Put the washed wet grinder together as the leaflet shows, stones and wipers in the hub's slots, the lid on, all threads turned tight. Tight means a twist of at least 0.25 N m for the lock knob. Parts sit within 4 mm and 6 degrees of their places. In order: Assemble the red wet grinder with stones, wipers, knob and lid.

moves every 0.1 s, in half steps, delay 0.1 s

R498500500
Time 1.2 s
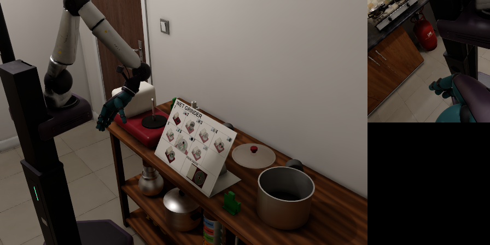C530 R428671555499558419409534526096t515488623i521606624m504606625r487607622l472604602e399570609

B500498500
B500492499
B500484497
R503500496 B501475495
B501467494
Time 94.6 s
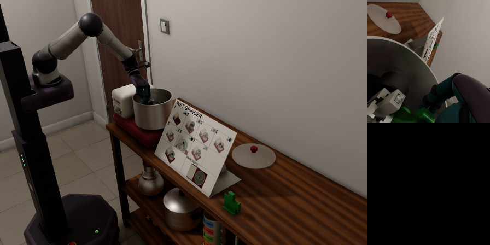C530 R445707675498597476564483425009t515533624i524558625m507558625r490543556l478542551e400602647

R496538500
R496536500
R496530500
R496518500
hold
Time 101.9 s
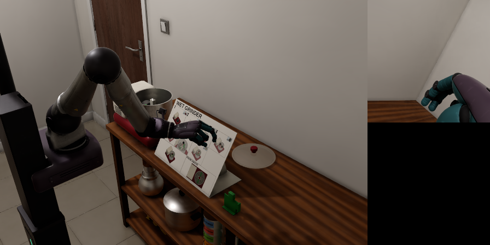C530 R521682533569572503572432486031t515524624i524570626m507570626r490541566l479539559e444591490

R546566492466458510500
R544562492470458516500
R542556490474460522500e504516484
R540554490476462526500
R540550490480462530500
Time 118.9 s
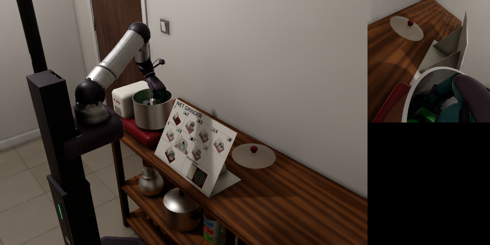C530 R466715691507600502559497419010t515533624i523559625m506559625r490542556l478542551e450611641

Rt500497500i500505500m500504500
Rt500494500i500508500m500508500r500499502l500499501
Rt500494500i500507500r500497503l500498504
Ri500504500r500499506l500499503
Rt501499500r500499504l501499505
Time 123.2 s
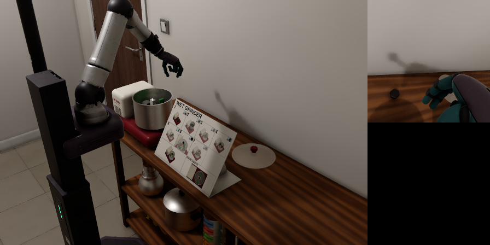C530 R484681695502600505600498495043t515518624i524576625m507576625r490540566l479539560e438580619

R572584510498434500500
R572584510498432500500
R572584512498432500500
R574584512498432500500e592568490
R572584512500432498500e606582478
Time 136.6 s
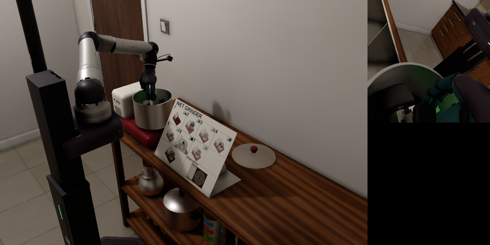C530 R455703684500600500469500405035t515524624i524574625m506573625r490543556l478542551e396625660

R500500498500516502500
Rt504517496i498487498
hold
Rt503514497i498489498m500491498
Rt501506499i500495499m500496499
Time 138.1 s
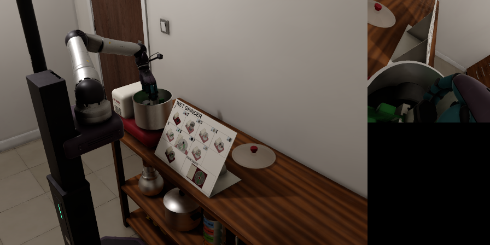C530 R454703684499600500558501418050t515514624i524580626m507580626r491541562l478540556e374618652

R496496494500356498500r499500502
R496496492500358498500l500500502
R496498490500358498500r500500502
R498500490500358498500
R498500490500358498500
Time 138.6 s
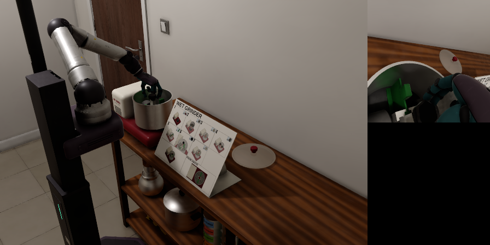C530 R454703683499600498600501497050t515514624i524579626m507580626r490541565l478540559e367603640

R500500492502368498500l501499501
R500496494504386500500
R498494496504400500500e684420442
R498492498504408500500e672444442
R498492500504414500500e658464442
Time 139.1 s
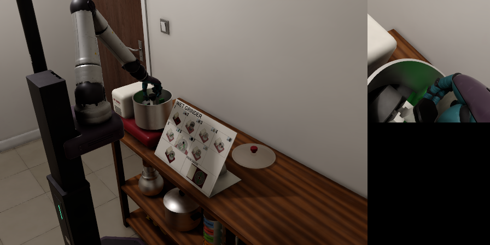C530 R455704682502600498562500578050t515514624i524580626m507580626r490541566l479539560e405578626

R498492498504418502500e648480442
R500494498502420502500e644492440
R502494498502422502500e634502442
R504494498502426502500e600510460
R504496496502428502500e554514490
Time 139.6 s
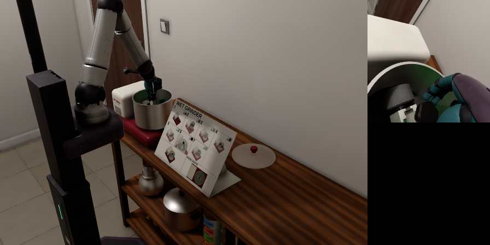C530 R455703682502600500509500600050t515514624i524580626m507580626r490541566l479539560e432576615

R502498496500426502500e518518520
R502500496500408502500
R504500496498386502500
R506500494498370502500
R506500494498362500500
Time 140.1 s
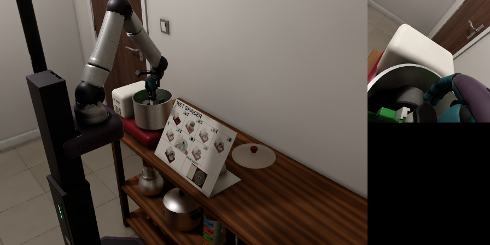C530 R455703683501600501442499582050t515514624i524580626m507580626r490541566l479539560e438582622

R504500496498358500500
R504500498500358500500
R504500500500358502500
R502500502500358502500e472572586
R500500502500358500500e428572600
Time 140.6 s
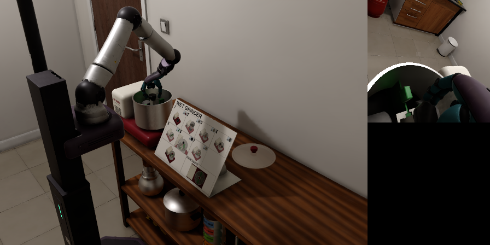C530 R456703683500600501400500493050t515514624i524580626m507580626r490541566l479539560e442595635

R496498504500358500500e392570602
R494498504498358500500e370566590
R494496504498362500500e360560574
R494496504498398500500
R494496504500442500500e436524526
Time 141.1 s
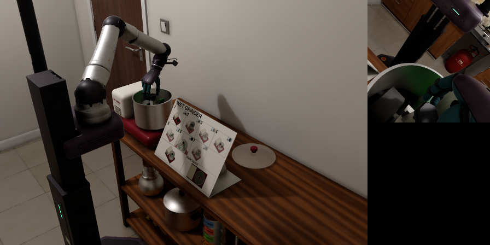C530 R456703683499600500449500414050t515514624i524580626m507580626r490541566l479539560e418607652

R498498500
hold
hold
hold
Rt500505500i500494500m500495500
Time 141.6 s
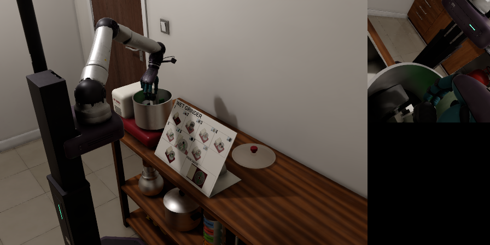C530 R455703684499600500458500409050t515514624i524580626m507580626r490541566l479539560e414608653

R500500498500504500500e492512506
R500498496500512500500t500505500i500494500m500494500e490516510
R500498498500528500500t500504500i499499500m500495500
R502498496500564500500t500504500m500500499
R504500496502600500500t500499500i499497499m500498499
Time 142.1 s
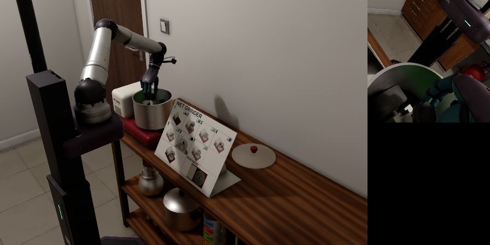C530 R455703684499600500444500417039t515521624i524575626m507575626r490541566l479539560e414610654

R504500494502626500500t501509498i499491498m499493498r500500499l500500499
R502498494502638500500t502520495i499487497m499487497r500500497l500500497e546464472
R500498494502642500500t503529491i498483496m499483495l501500497
R502496494502644502500t502527492m500485495r500500497
R500496494502644502500t502525493r500500497l501501497
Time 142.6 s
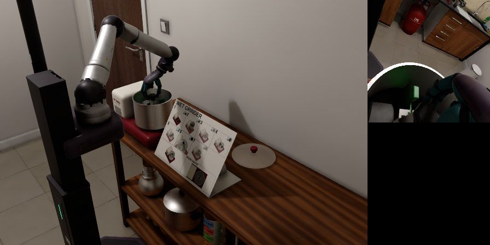C530 R456703683500600501400500498034t515523624i524572625m506573625r490540563l479539557e422602649

R500496494500642500500t502523493i498486497m500486496
R500496492500642500500t502521494i499488497m500488496r500500497l500500498
R498496492500642500500t502518495i499489498m500489497r500500497l500500498
R498496492502642500500t502516496i499490498m500490497l500500498
R496496492500642498500t502515497r499501498l500501498
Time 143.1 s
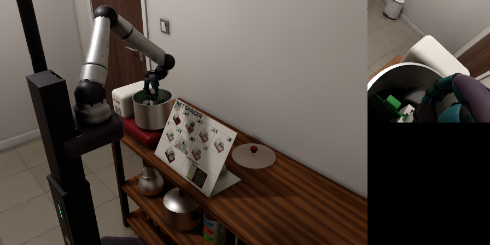C530 R455703683500600501447500585035t515522624i525572625m507573625r491540558l479540553e415590640

R496498492500642498500t502514497i498491498m499491497e414454456
R496498492500642498500i498492499m499492498l500501499e406464460
R494498492500642498500t502513497r500501499l500501499e402474464
R494498492500642498500e408484470
R494498494500642500500t501513497r500501499
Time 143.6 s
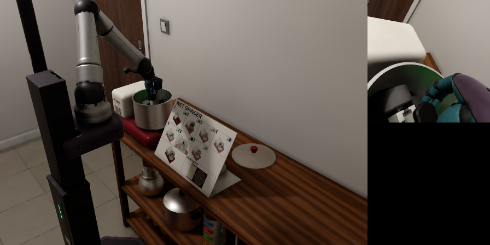C530 R455703683501600500546499589035t515522624i524573626m506573626r490542556l478541551e397582632

R494498496500642500500r500501499
R494498498498642498500e472510504
R494498498498642498500
R494498498498640500500
R494498498498640500500
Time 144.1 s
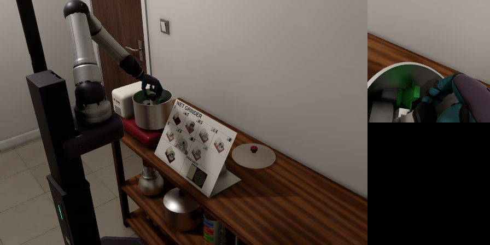C530 R455703683501600500600499506035t515522624i524572626m506573626r490543556l478541551e390585633

R494498500498640502500
R496498500498640502500
R496498500500642502500
R498498500500642502500
R498498500500640502500
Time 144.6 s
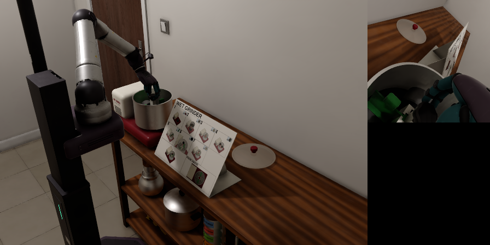C530 R455703683501600500557500418035t515523624i524573626m506573626r490543556l478541551e395599647

R500498500500640502500
R502498500500640502500
R502498500500634502500
R502498500500594502500
R500498500500552502500
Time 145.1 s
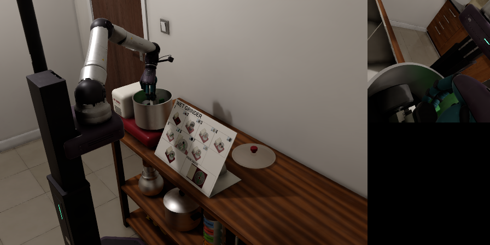C530 R455703683500600499465499406035t516523624i524573626m506573626r490543556l478541551e411609654

R500498500502518502500t499512498i498490498m501492498
hold
hold
hold
Rt500506499i499495499m500496499
R500498500502494500500t500500499i500499500m500499500
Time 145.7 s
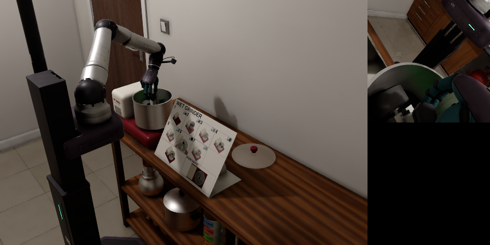C530 R455703683499600499458499409036t516522624i524573626m507574626r490543556l478541551e413610654

R500498500502486500500t500498500i500502500m500502500
R498498500502470500500t500496500i500504500m500504500
R498500498502434500500t499493500i499506499m500506499r500499502l500499501
R498500496500398498500i499505499r500497503l501497503
R496498496500372498500i499502499m499502499r500498506l501498505
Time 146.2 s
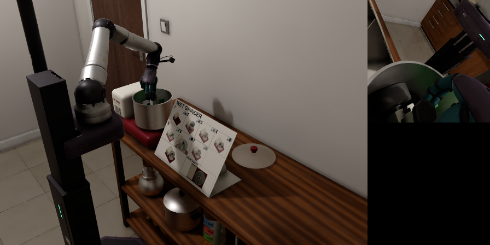C530 R455704684499600500488500401049t515516624i524580625m507580625r490541558l478540552e407608653

R496496496500362498500m499499500r500499504
R496496494500358500500i500499500r500500503l500500502e426436452
R498496494498356498500r500500502l500500502
R498496492498354498500r500500502
R496498492500354498500r500500502l500500502
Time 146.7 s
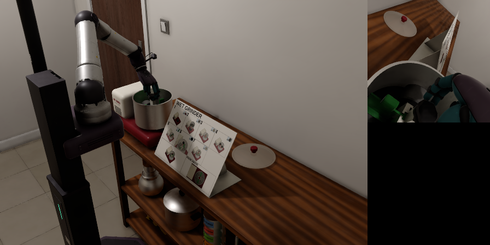C530 R454703684500600499577500436050t515515624i524580625m506579625r490540563l479539557e393595644

R496498492500356500500r500500502
R498498492500356500500r500500502l500500502
R498498492500356498500
R496498492500356500500
R496498490500356500500
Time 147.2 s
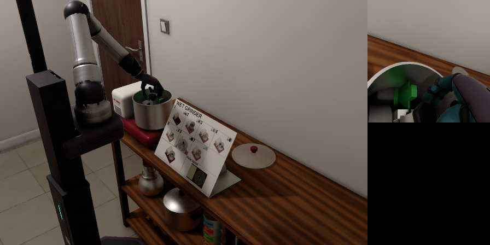C530 R455703683501600499594499533050t515515624i524580625m506579625r490540566l478539559e390583632

R498498490500356502500e530492498
R498500490500356502500e548504514
R498500490500356502500e570512526
R500500490502356502500e586520532
R502498490502356502500e592530538
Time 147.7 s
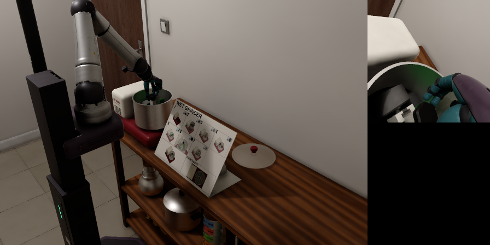C530 R455703683502600500520500598050t515515624i524580625m506579625r490540566l478539559e401584634

R504498490500356502500e592540542
R504498492500356504500e586548544
R504498492498356504500e578556546
R504500492498356504500e566562544
R504498494498356502500e554564544
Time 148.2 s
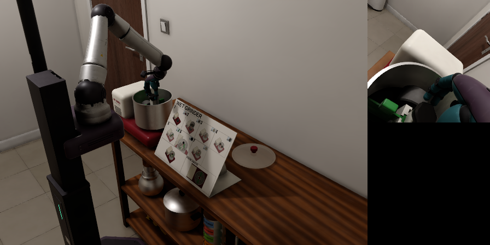C530 R456703683502600501426500567050t515515624i524580625m506579625r490540566l478539559e417593643

R502500496500358502500
R502498496498358502500
R500498498498358502500
R500498498498358502500
R498498500498356502500
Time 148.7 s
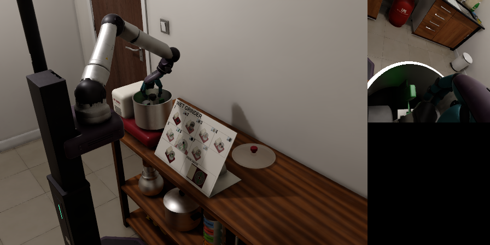C530 R456703683500600502402501481050t515515624i524580625m506579625r490540566l478539559e422603649

R498498500498356500500
R498498500498364500500e440528522
R498496498498404500500
R498496496498448500500
R500496496498480500500
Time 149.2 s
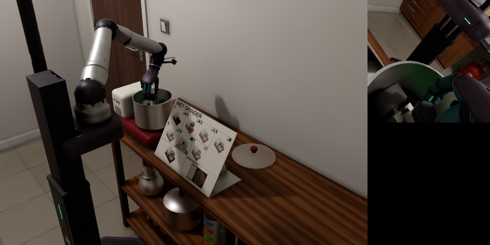C530 R455703684499600501456500410050t515515624i524580625m506579625r490540566l478539559e412609654

hold
hold
hold
R500500496500502500500t500505500i500495500m500495500
R500500496500504500500
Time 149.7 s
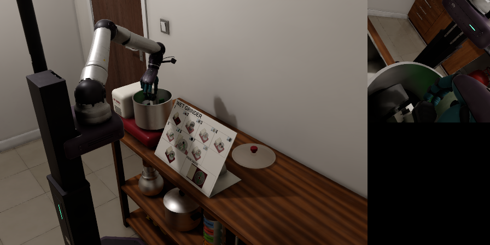C530 R455703684499600500458499409048t515516624i524579625m506578625r490540566l478539559e412610654

R500500496500514500500i500495500m500495500
R500498496500528500500t500503500i500501500m500495500
R502498496500564500500t500503500m501500500
R504498496500600500500m500501500
R504498494500626500500t500499500i500499500m500498499
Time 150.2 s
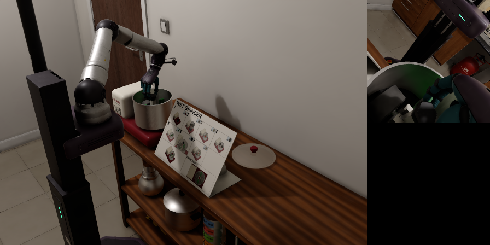C530 R455703684499600500432500426040t515521624i524577625m506575626r490540566l478539559e416610654

R504498492502638500500t501513497i499492499m500490497r500500499l501500499
R502496492502642500500t502527493i498485498m500483495r500500497l501500497
R500496492502644500500t504536487i498482496m499480493
R500496492500644500500t505534488i498484496r500500497l501500497
R498498492500644500500t505532489m499481494r500500497
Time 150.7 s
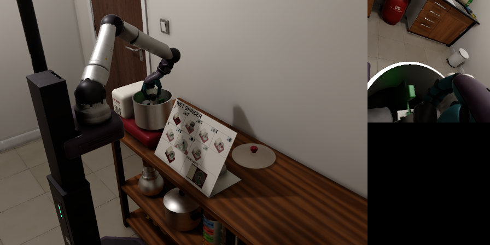C530 R456704683500600501402500518034t514524624i524573625m506573625r490540562l479539556e420601648

R498498492502644500500t504528491i499486497m500483495r500500497l501501498
R496498490502644500500t503524493i499488498m500486496r500500497l500500498e446440460
R496498490502642500500t503520494i499491498m500488496l500500498
R496498492500642500500t503517496i499493499m500489497r500501497l500500498
R494498492500642500500t503514497i499494499m500491497l500501498
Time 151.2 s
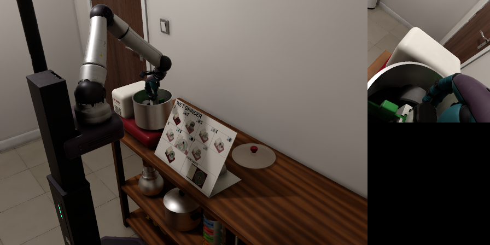C530 R455704683501600501465500594035t514523624i524573625m506572625r491540558l479539553e410589640

R494498492500644500500t503513497i499495499e404462456
R492498492500644500500t502512498m499492498r499501499l500501499e400474460
R492498494500644500500t502514497i500495499l500501499e408482464
R492498494500644498500t503516496i500493499m500490497r499502499e436484470
R494498496500642498500t503517496l500501500e468488480
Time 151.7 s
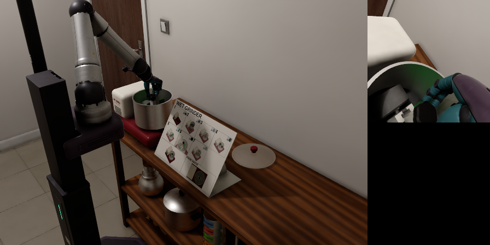C530 R455703683501600500562499578035t514522624i524574625m506572626r490542556l478541551e393583632

R494498498500642498500l500501500
R494498500500642500500
R492498500498644500500
R492498502498644500500
R494500502498642502500e520560564
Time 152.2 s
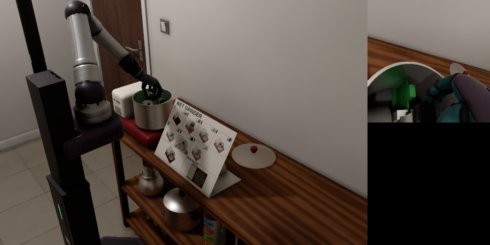C530 R455703683501600500599499487035t515523624i524573625m506572626r490543556l478542551e391587636

R496500502500642502500t503516497i499494499
R496500502500642502500
R498498502498642502500
R500500502498642502500
R502500502500642502500t502514497
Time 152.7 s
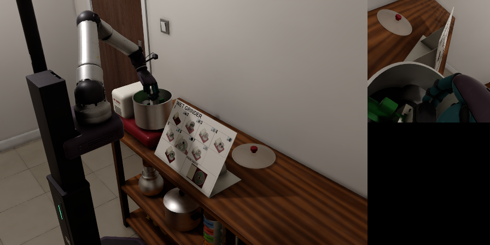C530 R455704683500600500539500408035t515523624i524574625m506573626r490543556l478542551e400601649

R502500500500642502500t502513497m500491497
R504498500500634502500i499494499
R502498500500596502500
R502498500500552502500
Rt503514497i499492499m499489497
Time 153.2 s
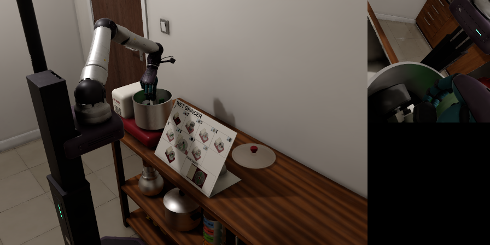C530 R455704684499600500460500408035t515523624i524574625m507573625r490543556l478542551e413609653

Rt502515497
Rt502515496
hold
Rt501507498i500496499m500494498
Rt500499500i500499500m500499500
R500498498500492500500t500498500i500502500m500502500
R500498498500482500500t500496500i500504500m500504500
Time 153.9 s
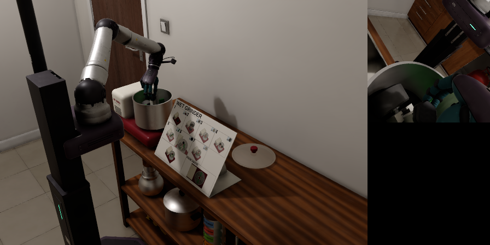C530 R455704684499600500458499409037t516522624i524576626m506574626r490543556l478542551e414609653

R498500498500454500500t500492501i500506500m500506500r500499502l500499501
R496500496500416500500r501497503l501498505
R494498496500384500500t500496500i499500500m500502500r500498506l500499503
R494496496500366500500i500498500r500499504l501498503
R494496496500360500500m500499500l501498503
